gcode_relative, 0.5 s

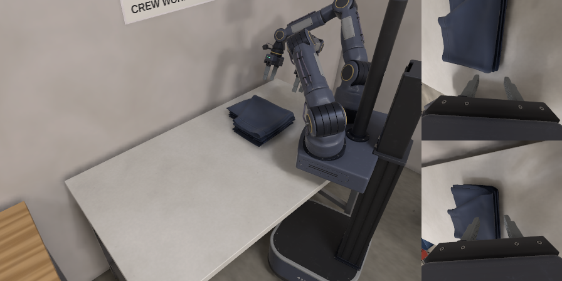R 507 -263 175, 8 39 -92, -20 -90 -39, 55. L 322 -220 175, 9 39 -92, -20 -90 -40, 56. Base. Camera -156 1162 983, 47 -63 -62, -82 -57 -5

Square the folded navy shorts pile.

T1 G91 G1 X-13.5 Y25.4 Z44.5 A-5.1 B1.1 C0.1 S63.0
T2 G91 G1 X-9.1 Y33.5 Z45.4 A-5.2 B0.9 C0.1 S62.7
